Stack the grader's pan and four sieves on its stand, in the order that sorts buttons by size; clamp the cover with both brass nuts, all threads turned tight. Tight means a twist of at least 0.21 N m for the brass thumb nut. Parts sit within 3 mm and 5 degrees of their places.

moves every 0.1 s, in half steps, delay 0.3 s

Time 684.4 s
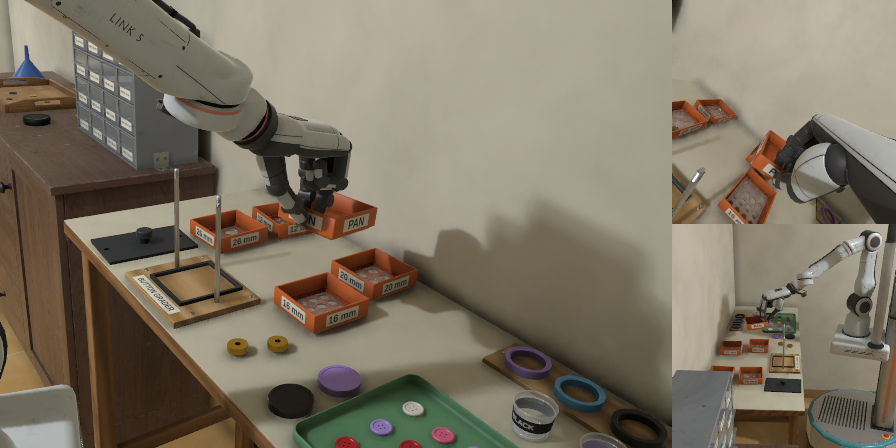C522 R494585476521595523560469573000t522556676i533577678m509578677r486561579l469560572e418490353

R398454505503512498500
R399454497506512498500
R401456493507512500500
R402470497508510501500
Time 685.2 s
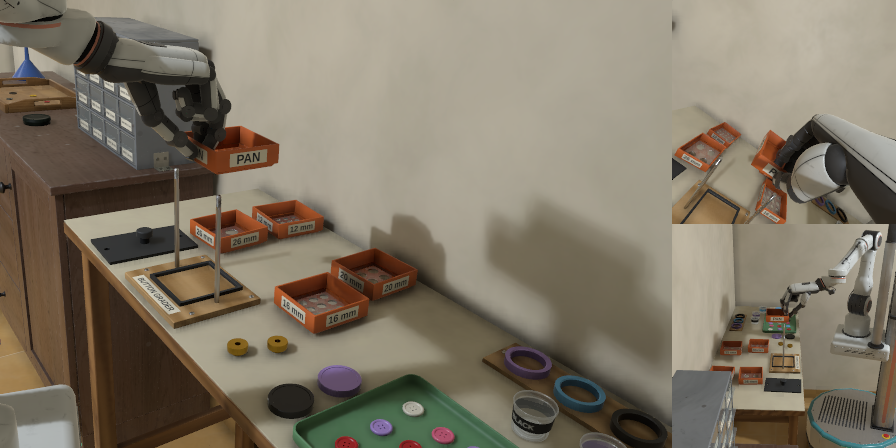C522 R454566480531592524571461558000t522556676i533577678m509578677r486561579l469560572e423491343

R496610498498502501500
R502606496
R500604497
R500604497498498501500
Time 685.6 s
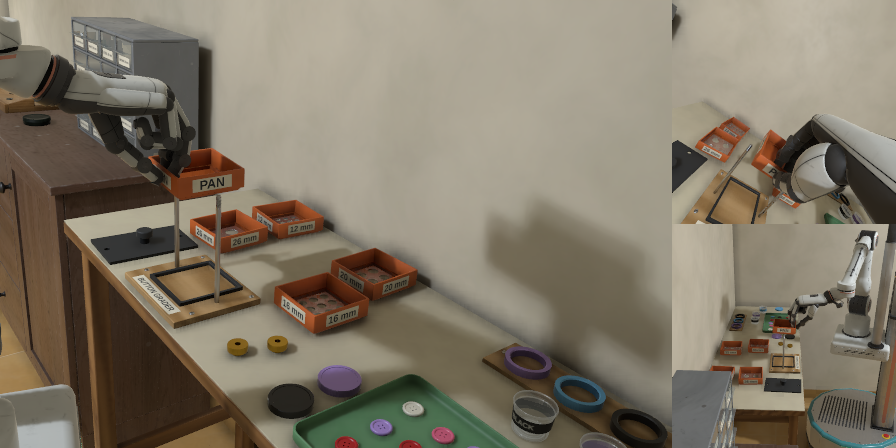C522 R441581482532592523575460553000t522556676i533577678m509578677r486561579l469560572e421490355

R500596497
R502570496
R502550496
R500524497
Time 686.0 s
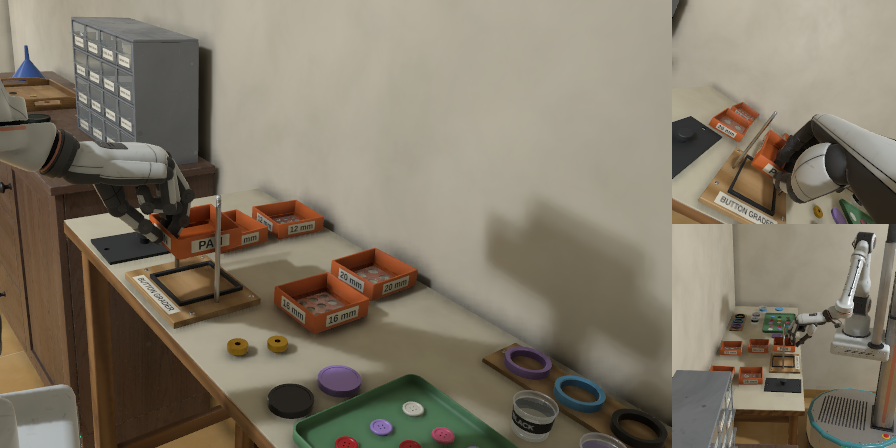C522 R441605482532592523575461554000t522556676i533577678m509578677r486561579l469560572e418491370

hold
hold
hold
hold
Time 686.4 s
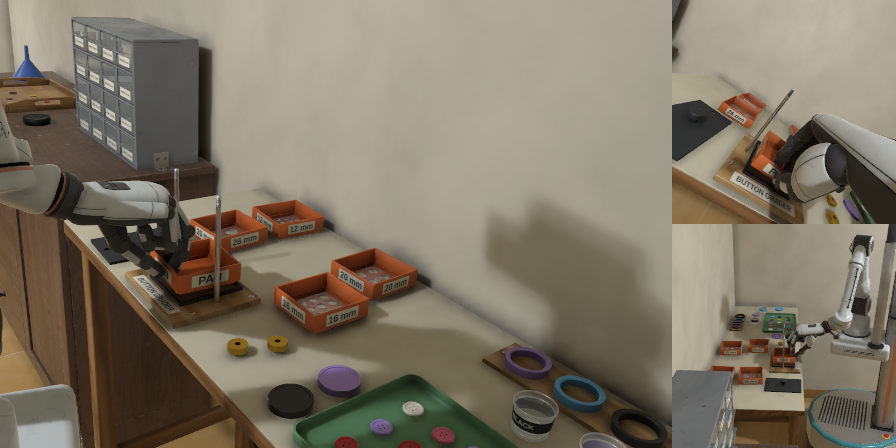C522 R441617482532592523575461554000t522556676i533577678m509578677r486561579l469560572e415493380

hold
R503498498
hold
R502498499
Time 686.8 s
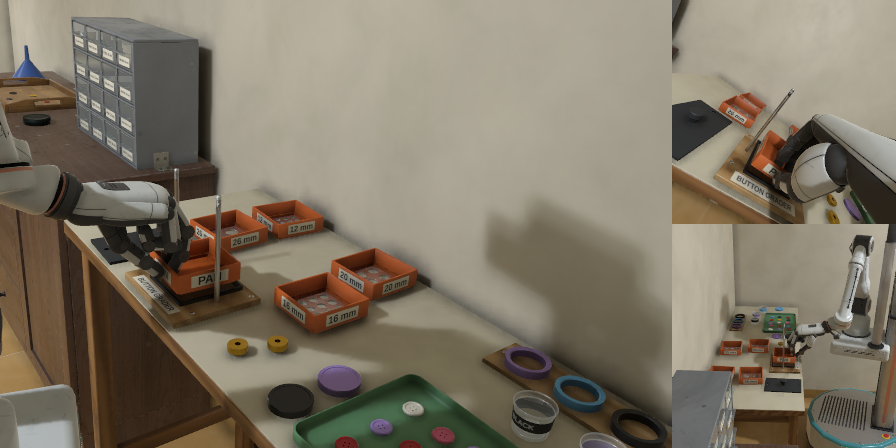C522 R441617482532592523575461554000t522556676i533577678m509578677r486561579l469560572e415493379

hold
hold
R502500499502500499500
R501502502
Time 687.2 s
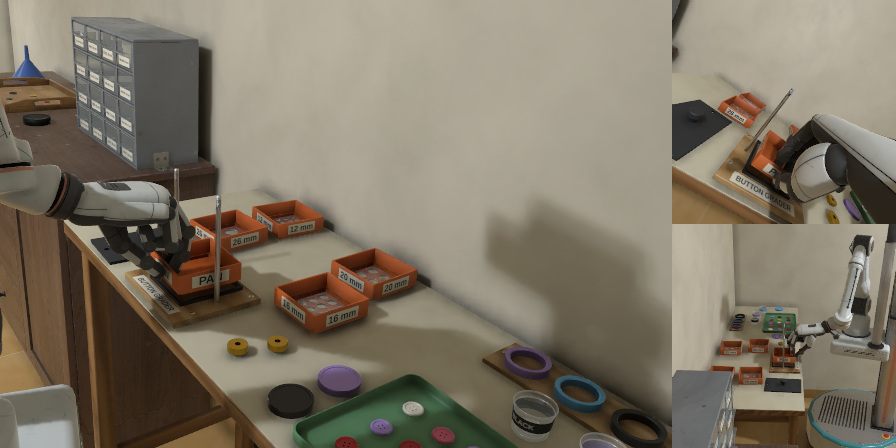C522 R441617482532592523575461554000t522556676i533577678m509578677r486561579l469560572e415493379

R500506503499496498500
R501508504
R501510502499496498500
R500508500
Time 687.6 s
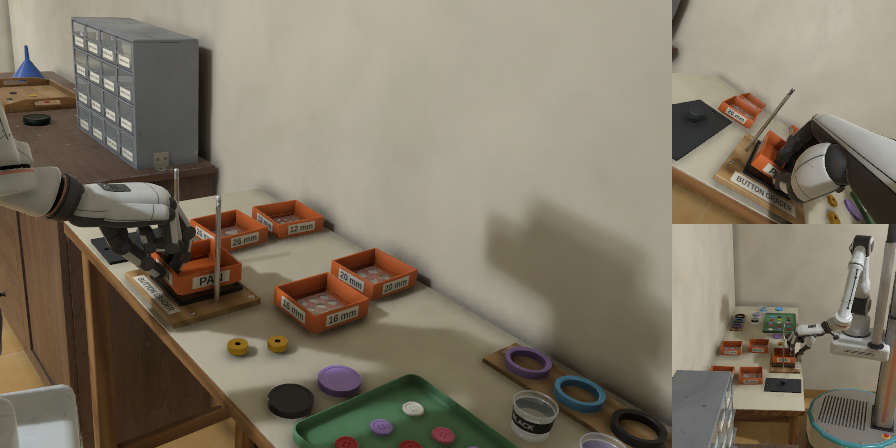C522 R441617482532592523574461554000t522556676i533577678m509578677r486561579l469560572e415493380

R502508499
R502508499
R500508497
hold
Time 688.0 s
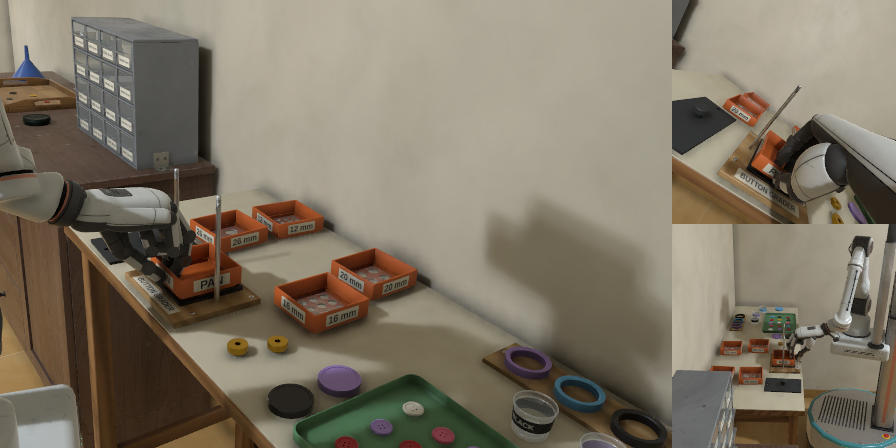C522 R441620483532592523573461557000t522556676i533577678m509578677r486561579l469560572e415493382

hold
hold
Rt501507498i499496498m500497499
R500498500t500499500i500499500m500499500
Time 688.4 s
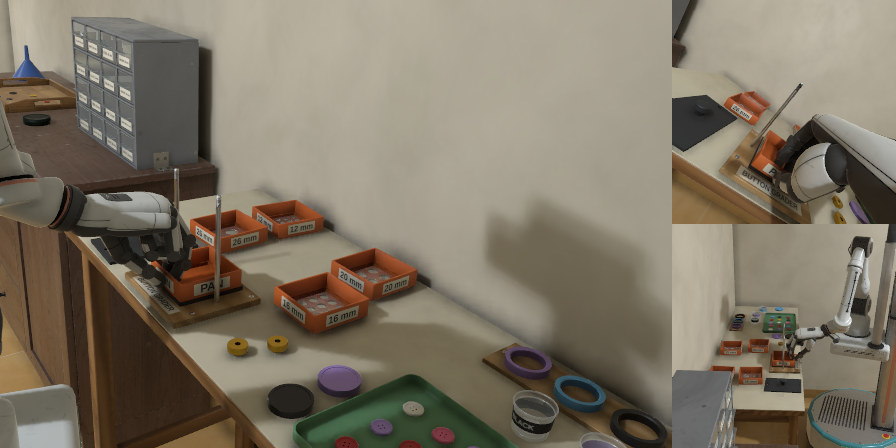C522 R441621483532592523573461557000t522556676i533577678m509578677r486561579l469560572e414494384

Ri500501500m500501500
R502494499t500499500i500502500m500502500
R502478499498496501500t500498500i500502500m500503500
R502458499498490501500t500498500i500503500m500503500
R502430496500484500500t500492500i500509500m500508500r500498505l501498505
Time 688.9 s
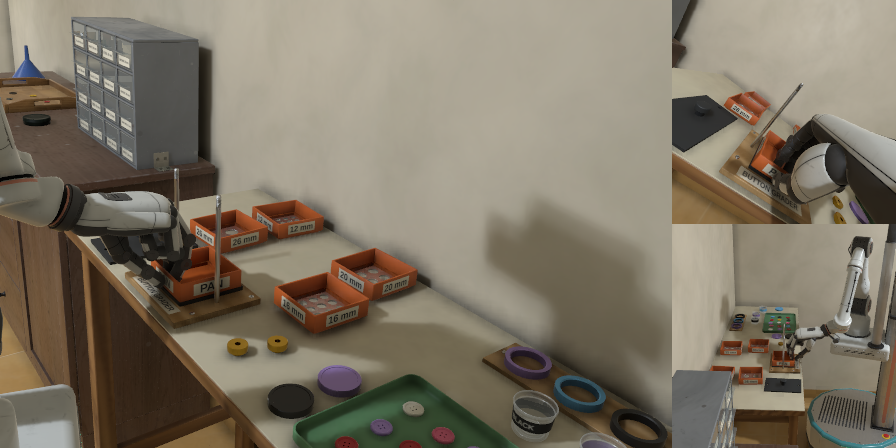C522 R441621483532592523573461557003t521554676i534579678m509579678r486561579l469560572e414494384

R502412496501480502500i500508500m500506500l500498505
R506400501504476502500t500494500r501496506l501497508
R510404507504472502500i500501500r500498507l500499505
R523430527500470500500r500499506l500501504
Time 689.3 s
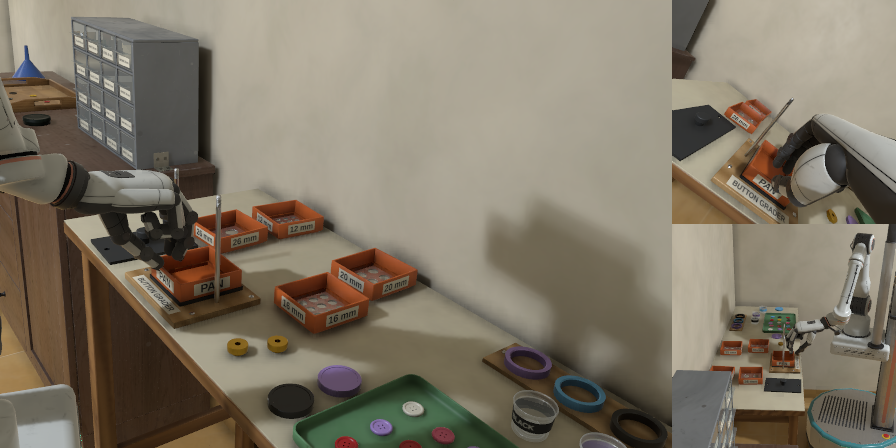C522 R441610483530592525567461563015t521549677i534585678m509586678r486559582l469558574e417491373

R536462548494470499500r500501505l501500502
R547492565491470502500r500500503l501500502
R552508571491470504500r500500503
R556514573491470504500l500499502
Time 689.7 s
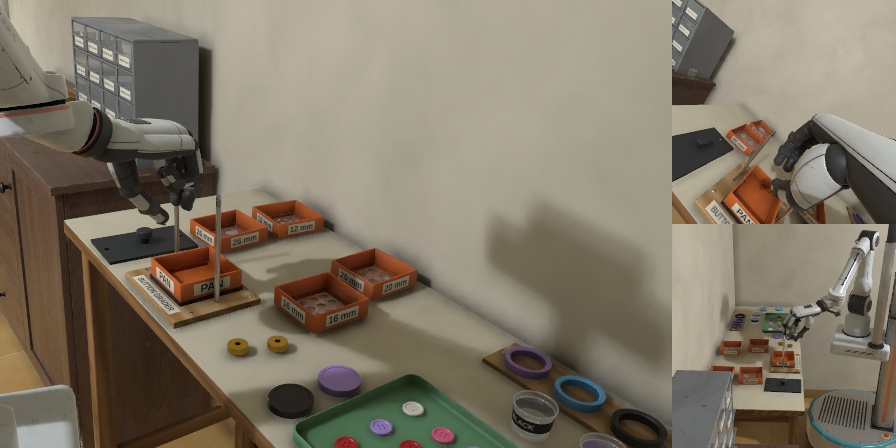C522 R444592487523592531552462576021t521545676i534588678m509588678r486557590l469557581e421490353

R556514573494468505500
R557512575498466507500
R556508573500466507500l501500501
R556502573505464506500
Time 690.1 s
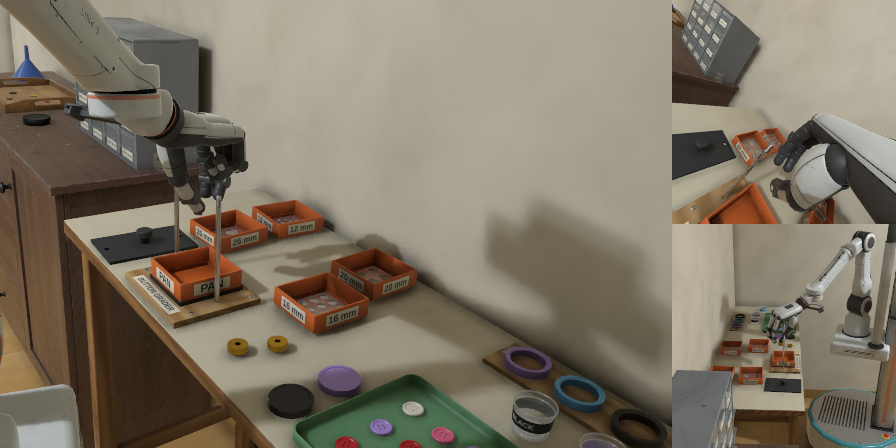C522 R455594503514595527532470590021t521545676i534588678m509588678r486557593l469556583e422490365

R557504575508464507500
R557510575508464507500
R555516571509464506500
R556518573514464505500
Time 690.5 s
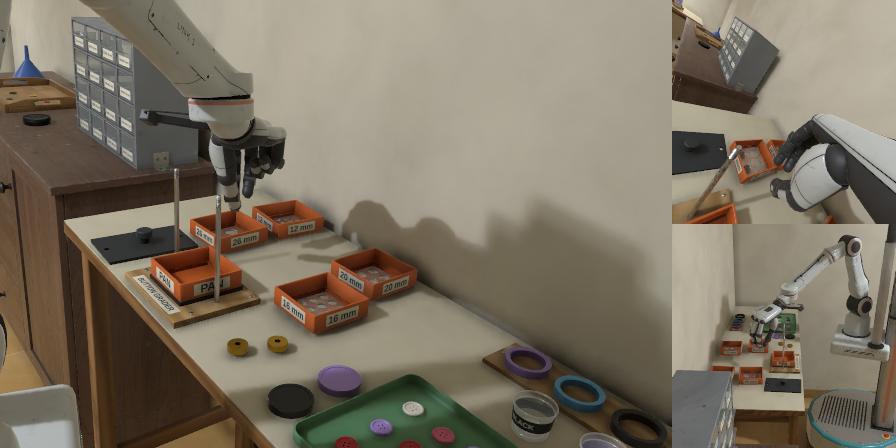C522 R467598519502596528507471596021t521545676i534588678m509588678r486557594l470556584e431494384

R555518571515466506500
R549520568515468503500
R548524566516470501500
R541536557513474500500
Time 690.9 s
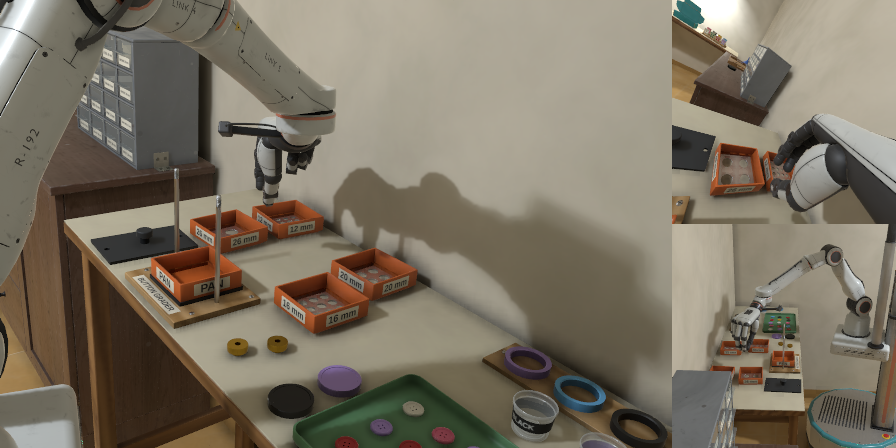C522 R479600536490594533481466592021t521545676i534588678m509588678r486557594l470556584e447506402

R532552546508474501500
R523558530505478504500
R511554514502484503500
R501538504501490502500
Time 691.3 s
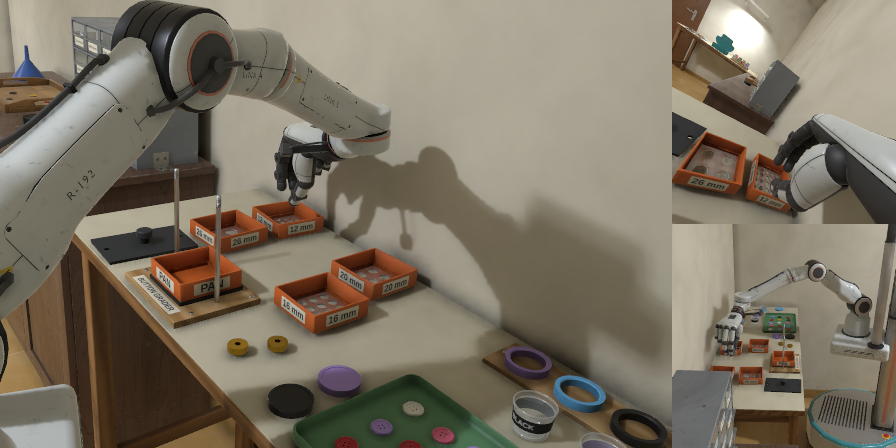C522 R488606549482591537460459582021t521545676i534588678m509588678r486557594l470556584e461526417

R498516501501496502500
hold
hold
hold
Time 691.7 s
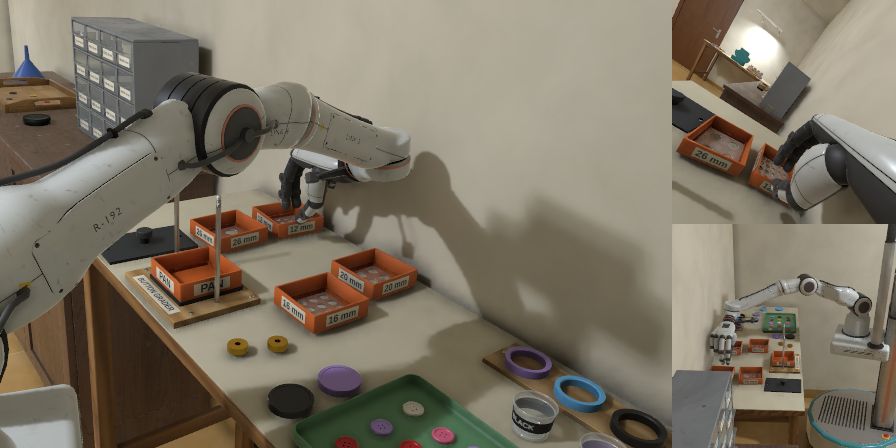C522 R490616553477591535452458577021t521545676i534588678m509588678r486557594l470556585e468545425

hold
R498498497
R496498495
hold
hold
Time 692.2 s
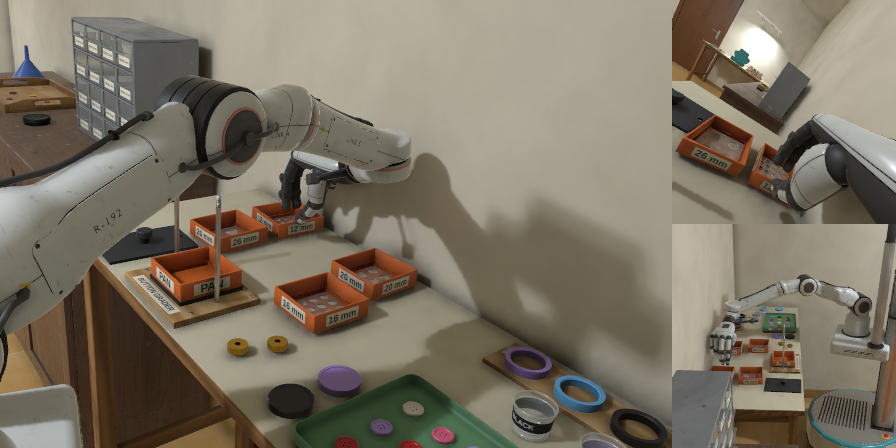C522 R491616553477590536452457577021t521545676i534588678m509588678r486557594l470556585e468546425

R499500498
R502514499500500497500
R503528498502500496500
R503532498
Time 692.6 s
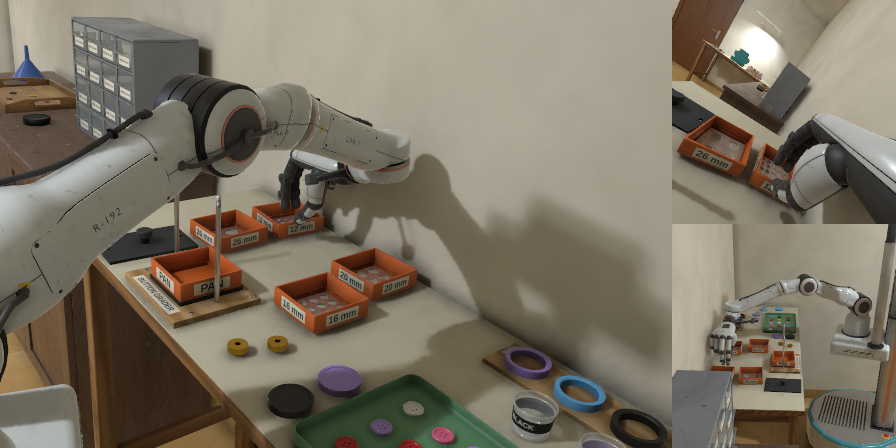C522 R490616553477590536452457577021t521545676i534588678m509588678r486557594l470556585e468545425

R500528497
R499514498
R499502498
hold
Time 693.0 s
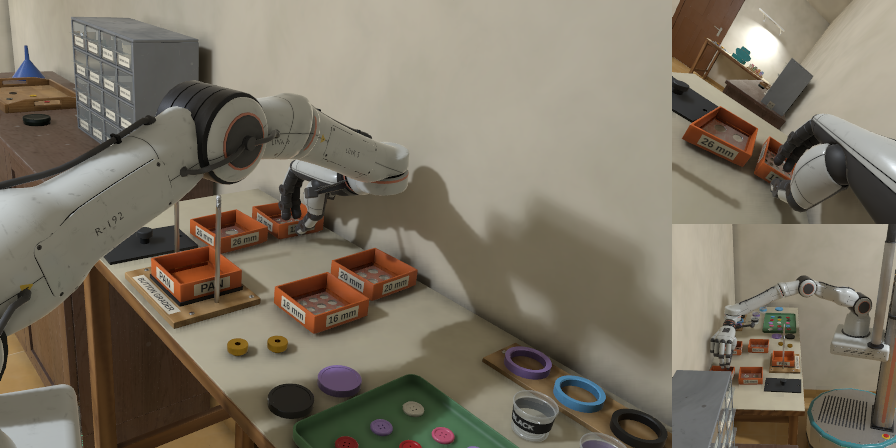C522 R491621553478591536451458576021t521545676i534588678m509588678r486557594l470556585e469548426

hold
R499500496t500502500i500496500m500497500
Rt500505500i500494500m500495500
R499498498i500494500m500495500
Rt500504500i500494500m500495500
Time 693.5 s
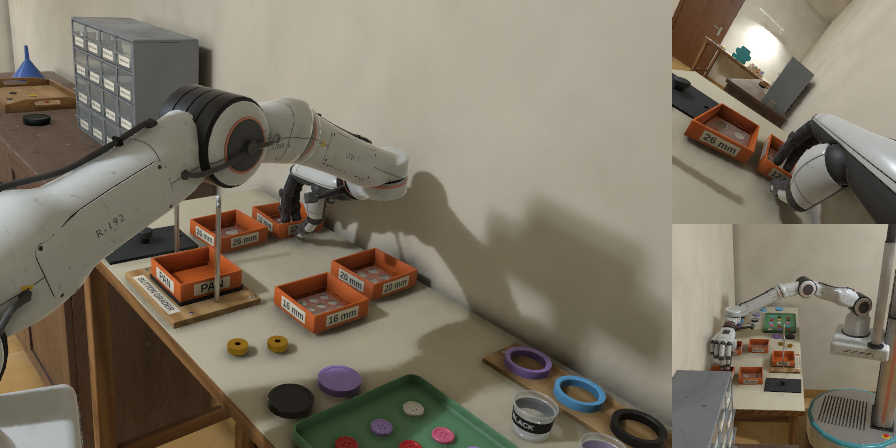C522 R491624553478591536451458576021t521545677i534588678m509588678r486557594l470556585e469549426

Rt500504500i500494500m500495500
Rt500504500i500494499m500495500
Rt500504500i500494499m500495500
Rt500499500i500498500m500498500
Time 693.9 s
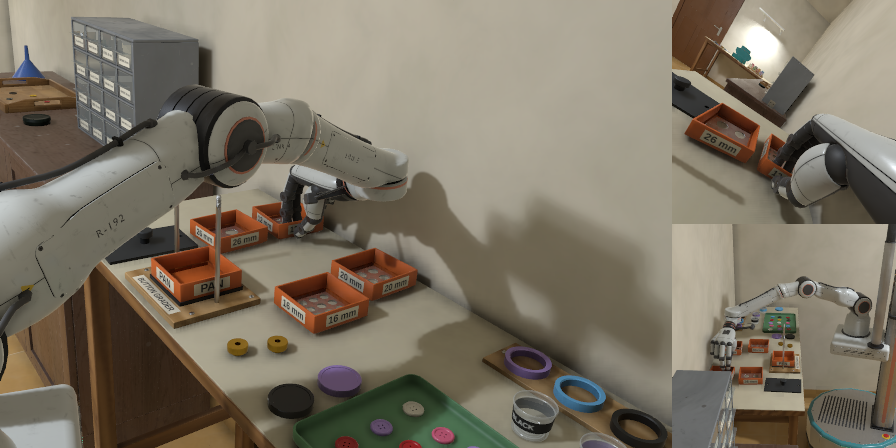C522 R491624553478591536451458576009t522551677i534580679m509581678r486557594l470556585e469549426

Rt500505498i499497499m500498498r500500499l500500499
R499496496t501511496i498495498m499496497r500500496l500500496
R498480494500502497500t501516495i498493497m499494497l501500496
R495456494500506497500r500500496l501501496
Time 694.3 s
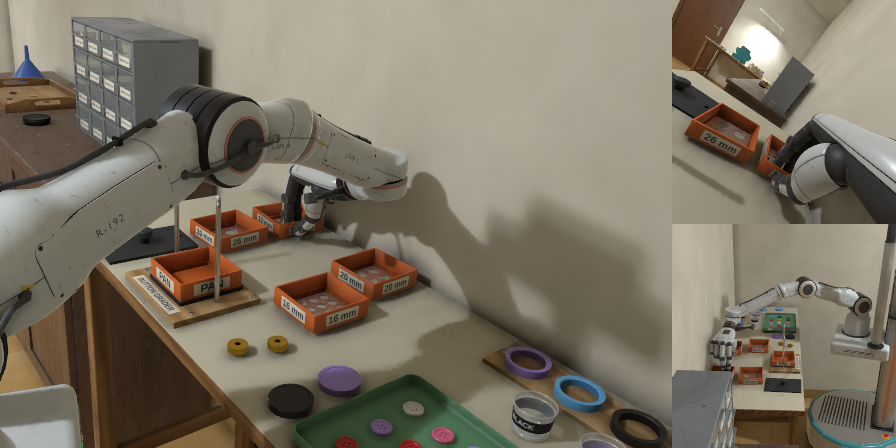C522 R491624553478591536451458576004t521552677i534576679m509578679r486557594l470556584e469549426

R487432483502512499500r500500496l501501496
R476424468500516500500r500500496
R467426457497522502500m500493497r500501496l500501497
R461436452494526502500r500501496l500501497
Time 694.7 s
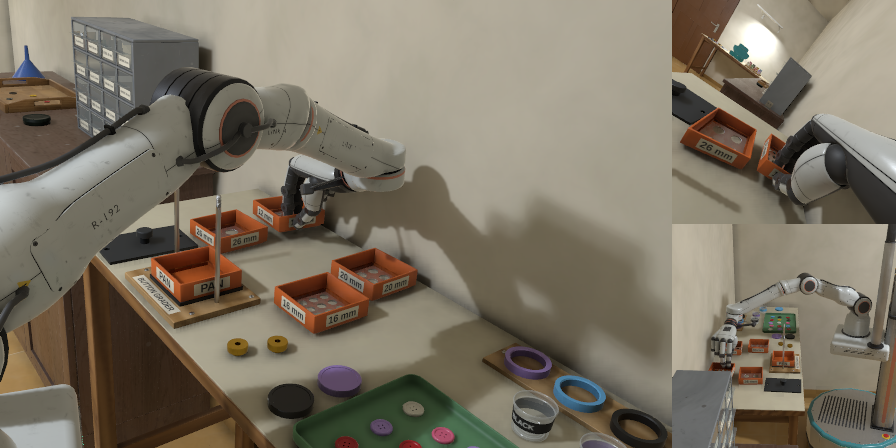C522 R490618552480591537454458578001t521555676i533575678m509578678r486557589l470557580e468544425

R460446448496530501500
R459448446496532501500r499501496l500501497
R455448444494534499500
R456450446495534496500
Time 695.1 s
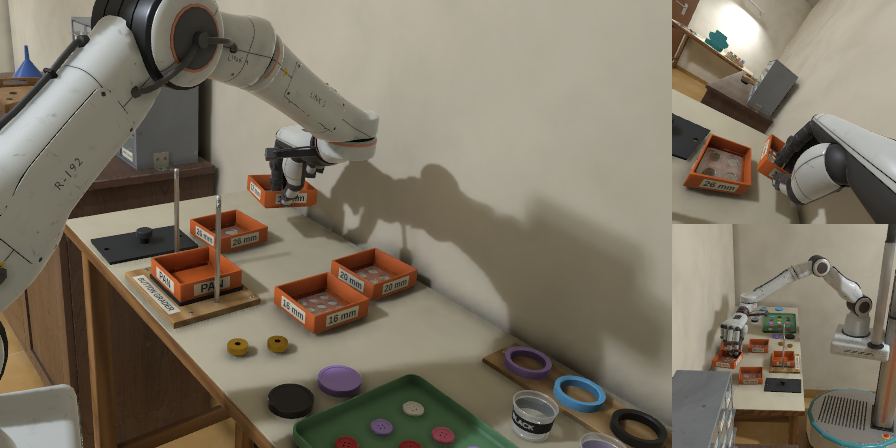C522 R483604543486591539470459586001t521554676i533575678m509577678r486558584l470558576e458520414

R456450446496534495500r500502498l500501499
R457452447496534495500
R455452448498534497500
R455452448498534497500
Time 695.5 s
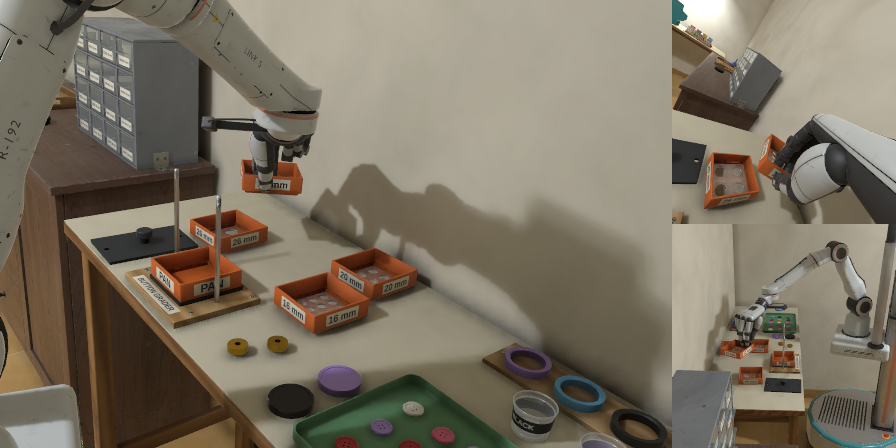C522 R475593531497592539494461592000t521554676i533575678m509577678r486558581l469559573e443502397

R468466462499524496500
R479476476500516497500
R485484484500512497500
R486486485500510497500
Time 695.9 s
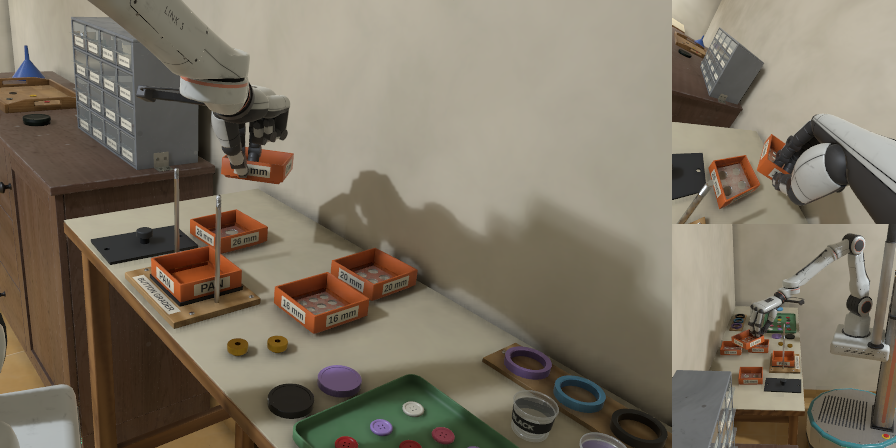C522 R466583520509592537516462591000t521554676i533575678m509577678r486560580l469560572e429493379

R484488482499510498500
R485486481500510500500
R477476470500516500500
R466460456500528497500
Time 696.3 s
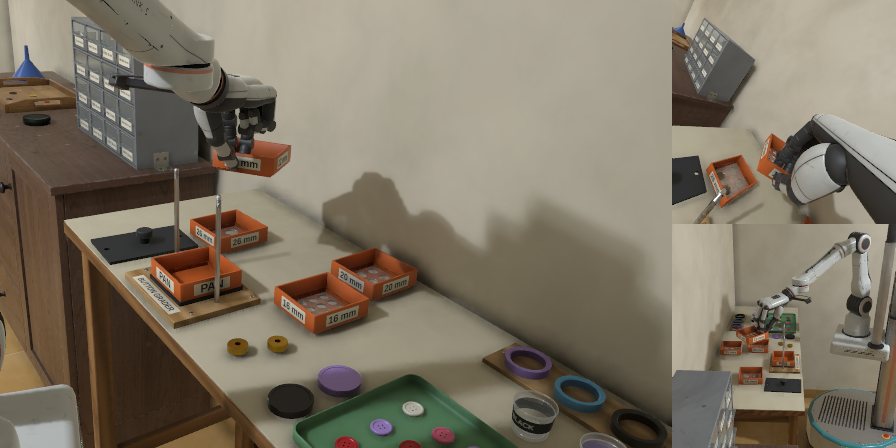C522 R463579516514592537525461589000t521554676i533575678m509577678r486560580l469560572e425491372

R456452446500532497500
R456452446502534499500
R459460446501532502500
R457466447501532502500
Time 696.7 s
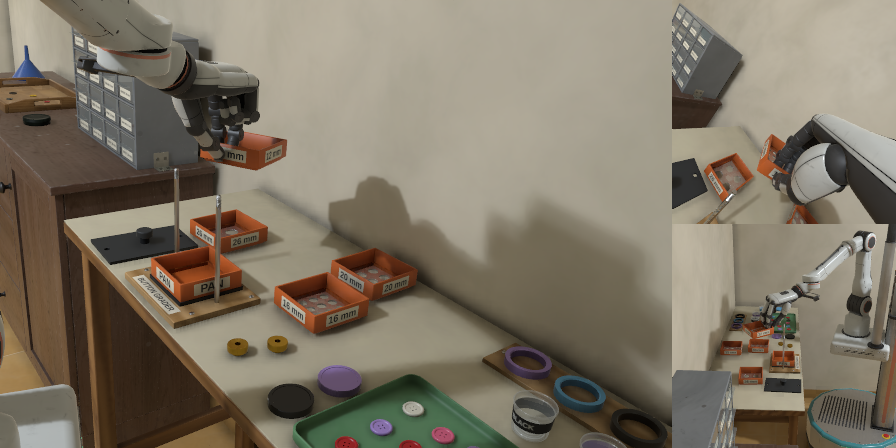C522 R458573508520591535539460583000t521554676i533575678m509577678r486560580l469560572e422490363

R457478447500532503500
R460494450500530503500
R464518452498528504500
R466542456495524504500
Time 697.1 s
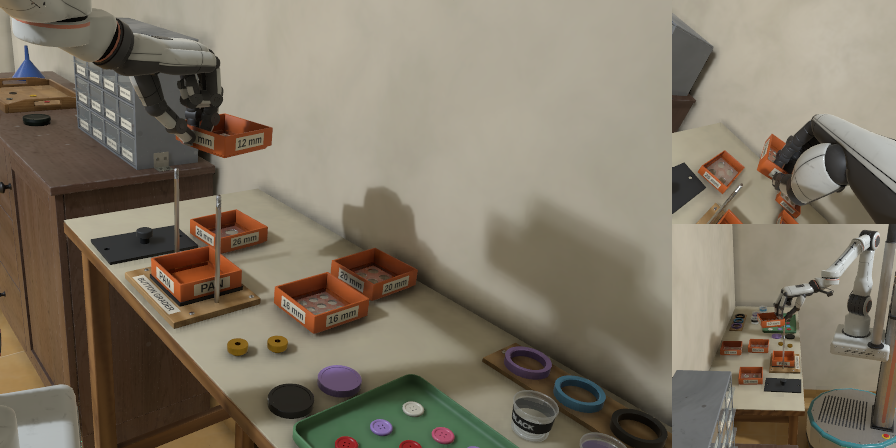C522 R450565498527591532557458571000t521554676i533575678m509577678r486560580l469560572e421490352

R474572467495518504500
R485590481496514501500
R494602489496510498500
R498600497
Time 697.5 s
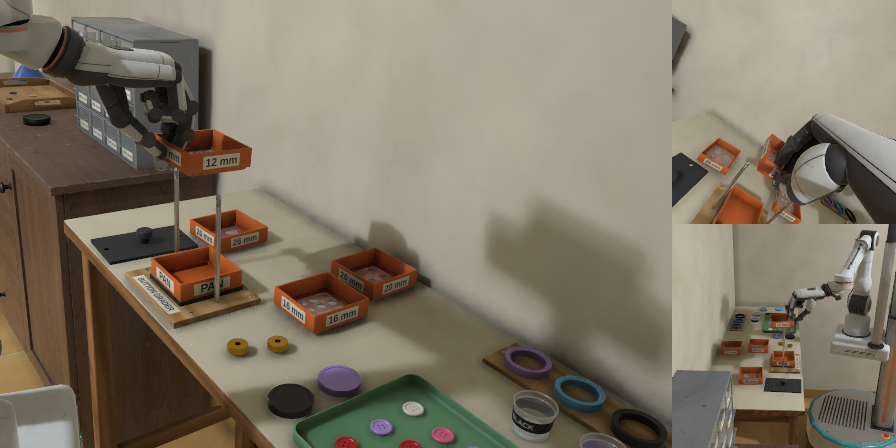C522 R441571486531592526572460556000t521554676i533575678m509577678r486560580l469560572e422490352

R500598497
R500590497498500501500
R500574497
R502556496
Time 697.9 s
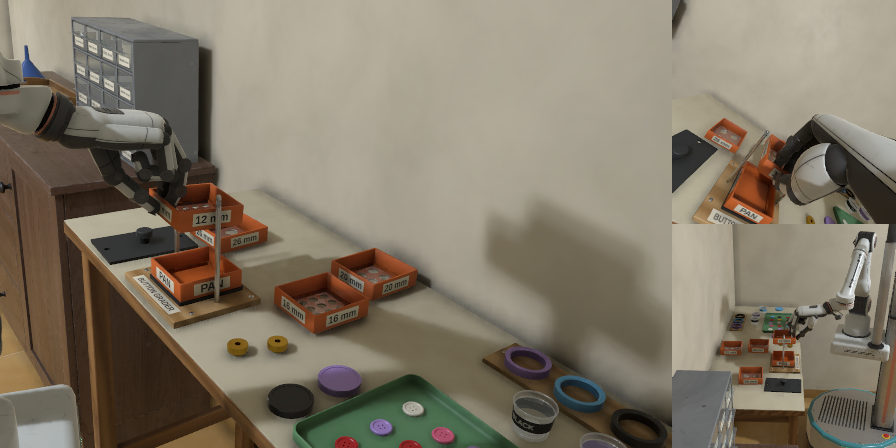C522 R439590484533592522575461553000t521554676i533575678m509577678r486560580l469560572e419490364

R502530496503498500500
R500508497
hold
hold
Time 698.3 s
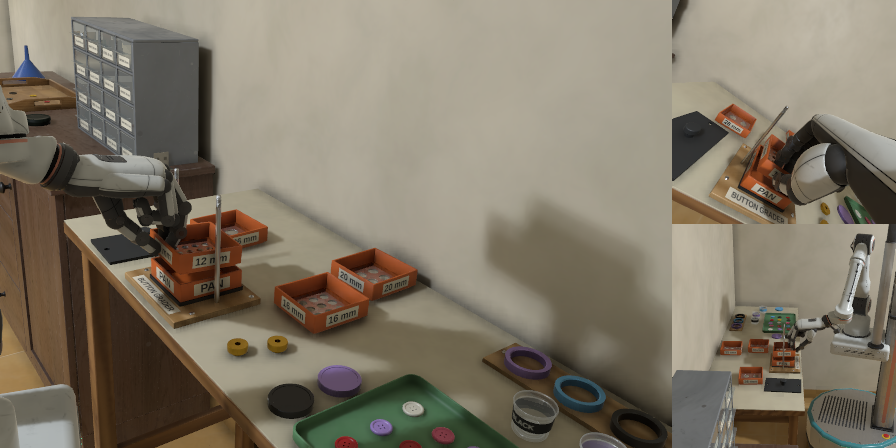C522 R439609484532592522575461553000t521554676i533575678m509577678r486560580l469560572e416492375

hold
hold
R502498499
R504498499
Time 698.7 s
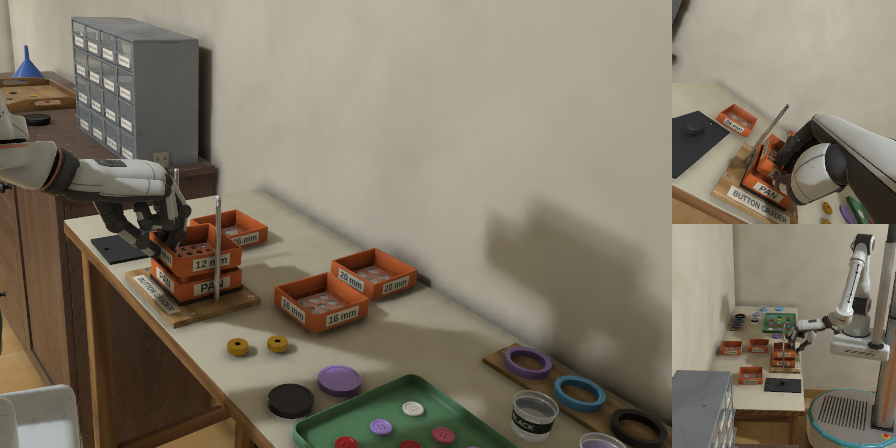C522 R439609484532592523575461553000t521555676i533575678m509577678r486560580l469560572e416492376

hold
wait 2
R498502501499500496500
R495508504500500493500
R495510504502500493500
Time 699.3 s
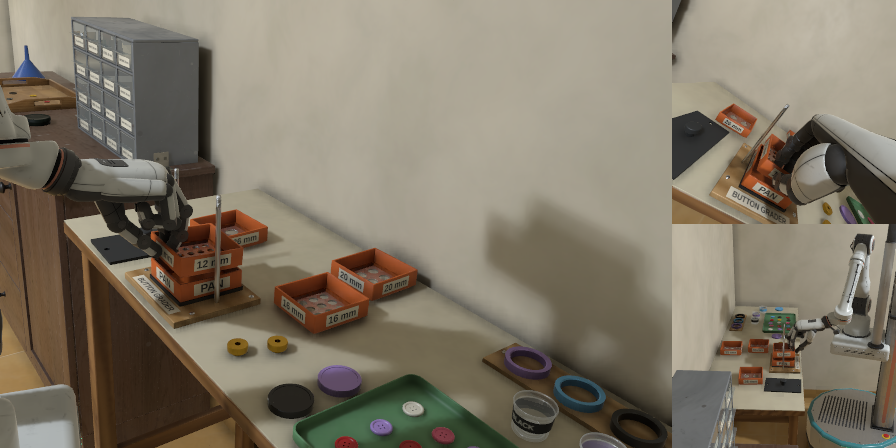C522 R440609484532592522575461553000t521555676i533575678m509577678r486560580l469560572e416492376

R497510502502500493500
R500510500
R500510500
R502508499
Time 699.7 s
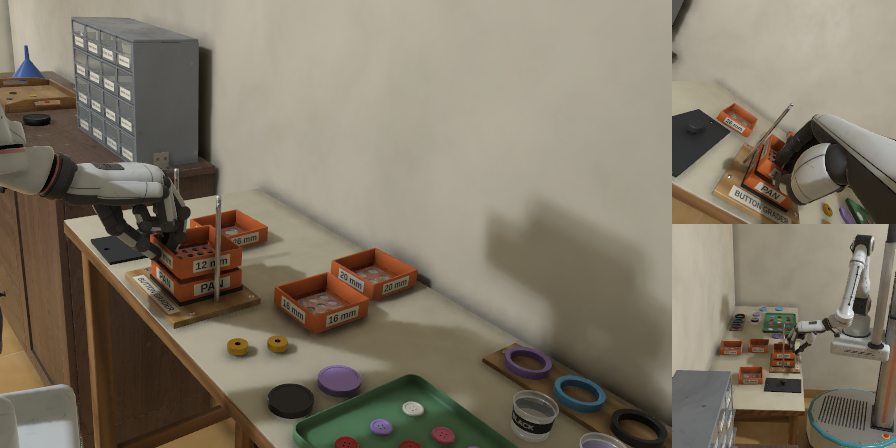C522 R439611485535591523574458553000t521554676i533575678m509577678r486560580l469560572e415493379

R500508497
R500504497
hold
hold
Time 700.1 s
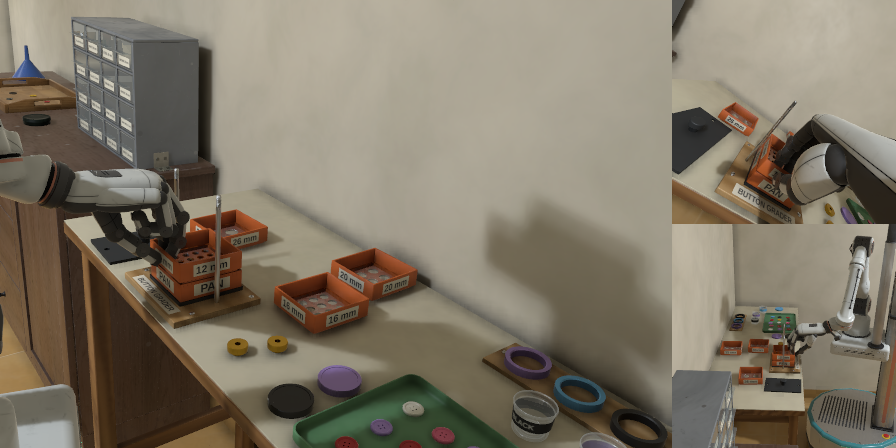C522 R439613486537590523573457553000t521554676i533575678m509577678r486560580l469560572e414494382

Rt501506498i499497499m499496498
R502496499t500501500i500499500m500499500
Rt500499500i500501500m500501500
R502494499t500499500i500502500m500502500
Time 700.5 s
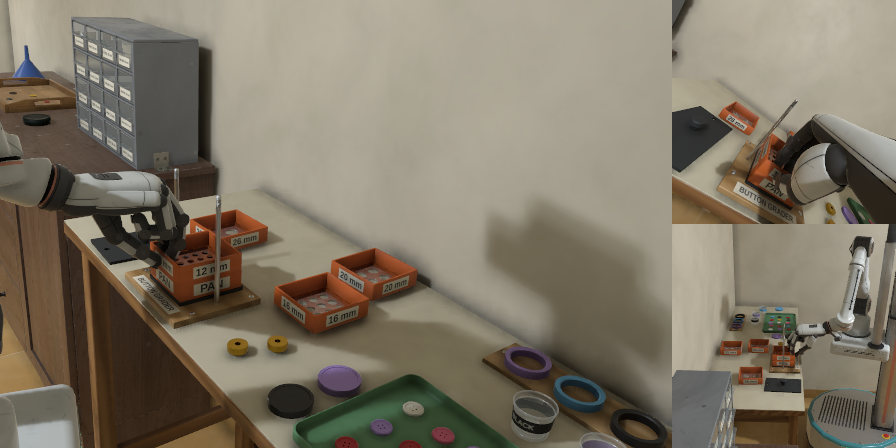C522 R439614485537590523573457553000t521555676i533575678m509577678r486560580l469560572e413494383

R499480498t500498500i500502500m500502500
R499458498498500501500t500498500i500503500m500503500
R502432499t500492500i500510500m500509500r500500504l501497503
R504410499500500500500t500494500r500498505l500498504
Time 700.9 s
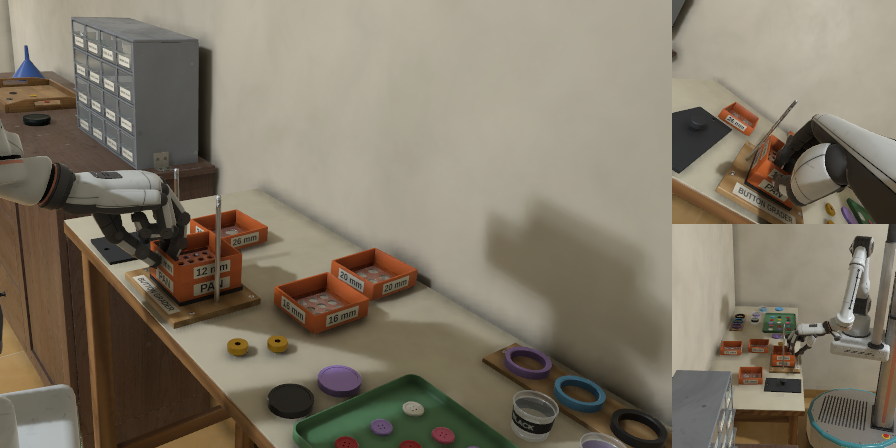C522 R439613486537590523573457553004t521552676i533577678m509579678r486560580l469560572e414494382

R510400497r500496507l501497508
R521398494501500502500r500498508l500499505
R536404490502498503500
R555412486r500501505l501500502
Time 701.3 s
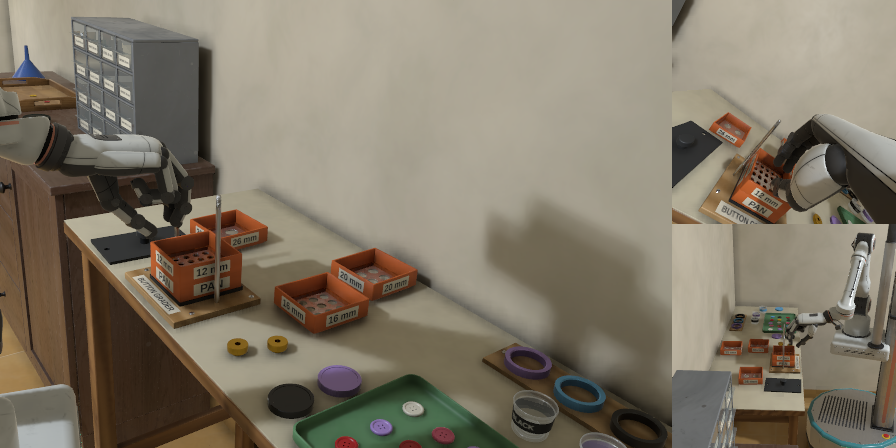C522 R439597485537590522573457553020t521546676i533587678m509587678r486558584l469557576e417491372

R573430480503500500500r500500503l501500502
R584448478504500502500r500500503l501500502
R596464474l500500502
R599480472l500500502
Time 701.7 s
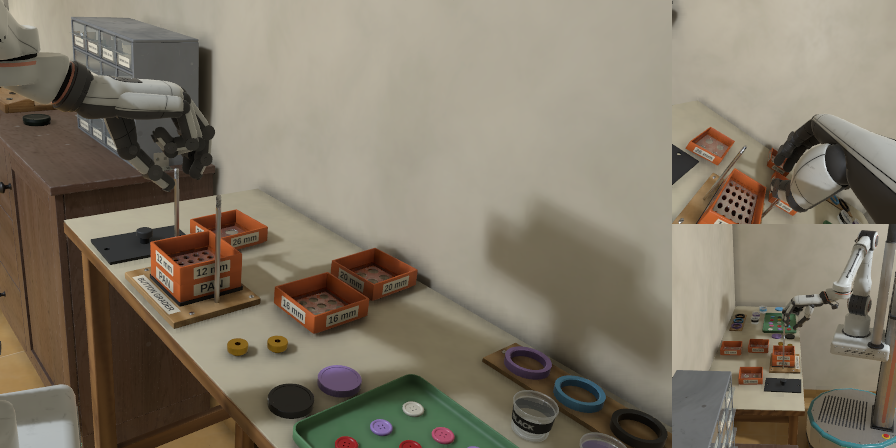C522 R449577483535591524573458554021t521545676i533588678m509588678r486557592l469556581e421490355

R599496472503502498500l500499502
R601510471
R592532472500502500500
R583552477497504500500
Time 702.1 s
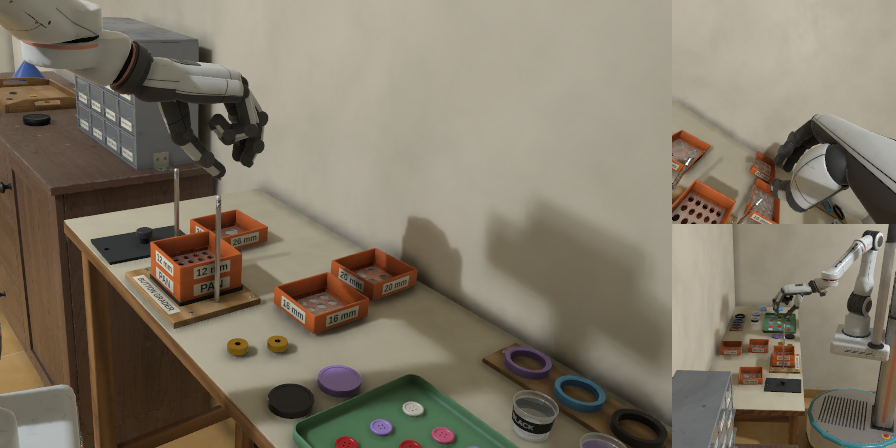C522 R470570478533591525573458554022t521545676i533588678m509588678r486557594l469556584e420491344

R567574482497504500500
R543590487497502502500
R524600492495502504500
R511606494495502504500
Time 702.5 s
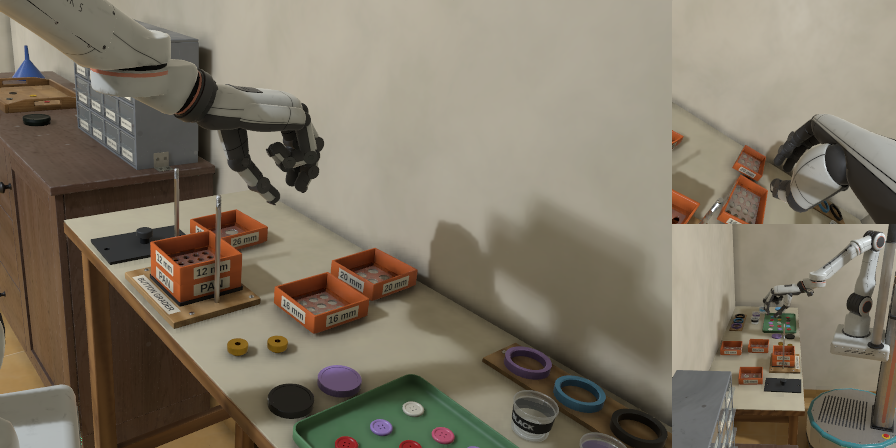C522 R489578473533591523574460553022t521545676i533588678m509588678r486557594l469555585e417491345

R503606498
R499598498498500501500
R496576498502500499500
R498554497503500498500
